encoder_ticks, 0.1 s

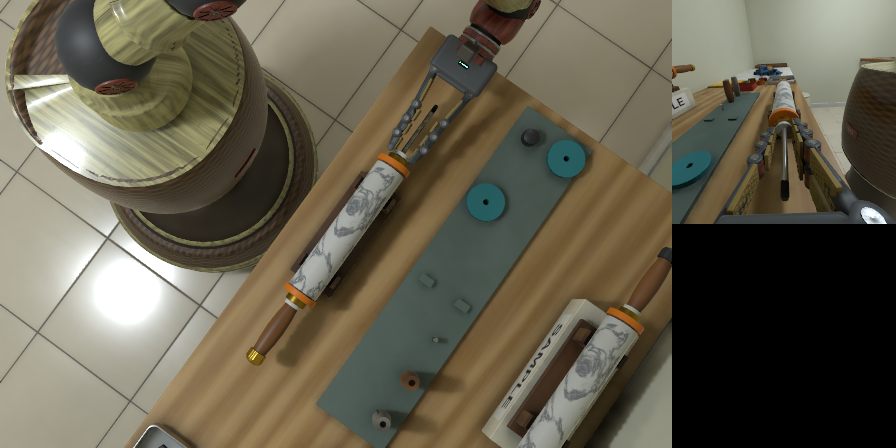R joints -47 44 31 82 -40 93 -14, 419 162 62, -2 -97 -24, -100 2 0, 25. Torso joints 239. Base. Camera 467 -99 1352, -6 7 -100, 83 56 -1
1508,2547,2402,2986,1595,3105,1885,25,239,0,0,2048

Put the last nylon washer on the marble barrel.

1511,2544,2405,2991,1592,3101,1887,39,239,0,0,2048
